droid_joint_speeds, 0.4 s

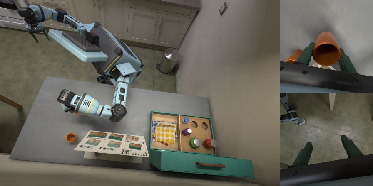R joints 138 71 -66 101 -67 113 -41, 461 -389 184, 3 24 -97, 99 -16 -1, 72. L joints 148 55 -85 103 -73 109 -45, 500 300 156, -1 1 -100, -99 10 1, 57. Torso joints 224. Base. Camera 425 731 1111, -35 -28 -90, -80 58 13

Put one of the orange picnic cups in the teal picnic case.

[0.00, 0.00, 0.00, 0.00, 0.00, 0.00, 0.00, 0.34, 0.00, 0.00, 0.00, 0.00, 0.00, 0.00, 0.00, 0.51, 0.000, -0.045, 0.064, 0.274]
